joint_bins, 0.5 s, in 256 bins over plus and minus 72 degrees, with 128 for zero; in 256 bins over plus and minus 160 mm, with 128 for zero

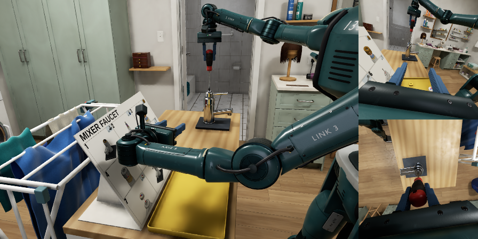R joints 94 59 -69 47 -105 110 -110, 497 -568 346, -1 1 -100, 99 12 -1, 33. L joints 49 1 -20 40 -78 92 -93, 538 -30 210, -25 -97 -6, -97 25 -1, 56. Torso joints 490. Base. Camera 332 667 508, 24 -90 -36, -97 -24 -3

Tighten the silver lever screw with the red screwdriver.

126 128 131 128 126 128 190 2 128 128 128 128 128 128 128 130 128 128 128 128
